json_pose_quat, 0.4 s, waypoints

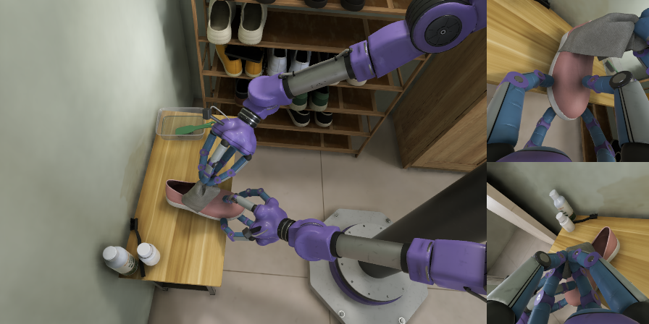R 656 150 166, 27 82 -51, -4 -52 -85, 2, tips 0 -11 180, 11 0 180, 3 11 182, -11 -3 181. L 570 159 30, 85 -17 -49, 49 -6 87, 77, tips 0 49 179, 49 1 179, 0 -47 179, -49 0 179. Camera 452 472 918, 15 -47 -87, -93 -38 4
{"right": {"position": [0.656, 0.150, 0.166], "rotation": [0.481, -0.866, 0.081, -0.109], "gripper": 0.002, "thumb": [0.000, -0.011, 0.180], "index": [0.011, 0.000, 0.180], "middle": [0.003, 0.011, 0.182], "ring": [-0.011, -0.003, 0.181]}, "left": {"position": [0.570, 0.159, 0.030], "rotation": [0.396, 0.659, 0.559, 0.312], "gripper": 0.077, "thumb": [0.000, 0.049, 0.179], "index": [0.049, 0.001, 0.179], "middle": [0.000, -0.047, 0.179], "ring": [-0.049, 0.000, 0.179]}}

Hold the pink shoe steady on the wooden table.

{"right": {"position": [0.656, 0.130, 0.133], "rotation": [0.441, -0.881, 0.084, -0.146], "gripper": 0.000, "thumb": [0.000, 0.025, 0.153], "index": [-0.039, 0.000, 0.137], "middle": [0.000, -0.039, 0.136], "ring": [0.039, 0.000, 0.138]}, "left": {"position": [0.571, 0.159, 0.028], "rotation": [0.395, 0.659, 0.559, 0.311], "gripper": 0.068, "thumb": [0.000, 0.044, 0.178], "index": [0.042, -0.001, 0.177], "middle": [0.000, -0.042, 0.177], "ring": [-0.042, 0.000, 0.177]}}
